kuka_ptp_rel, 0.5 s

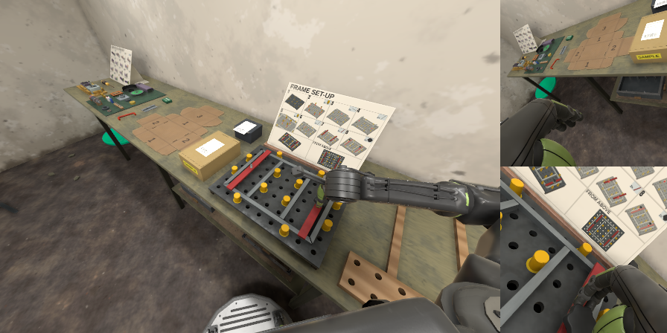R joints 67 70 -82 138 40 -98 107, 376 -305 913, 0 0 -100, 75 -66 0, 30, tips 15 24 124, 25 68 125, 7 70 125, -10 43 56, -22 42 51. L joints 74 108 -35 121 104 -86 20, 303 431 1178, 0 0 -100, -100 0 0, 96, tips 15 12 123, 21 -106 124, 4 -106 125, -13 -107 122, -28 -104 102. Torso joints 420. Base. Head -10 45. Camera 102 -13 1392, 70 -12 -71, -18 -98 0

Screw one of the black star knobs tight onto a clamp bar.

R: PTP_REL {A1 -0.19, A2 -2.50, A3 0.44, A4 -1.23, A5 1.24, A6 -4.60, A7 5.36}
R: GRIP(15.3)
